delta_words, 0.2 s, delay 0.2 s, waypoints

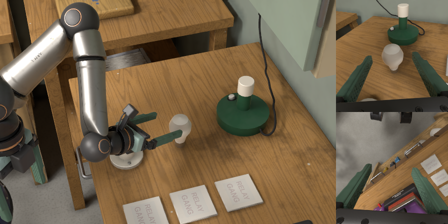R -261 733 547, 0 100 0, 47 0 88, 80. L -18 935 913, 66 37 65, 71 0 -71, 80. Camera 1054, -1 70 72, 100 1 0

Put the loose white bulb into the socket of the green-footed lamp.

R right 0 L right 26 down 25 away 26 tipaway 0
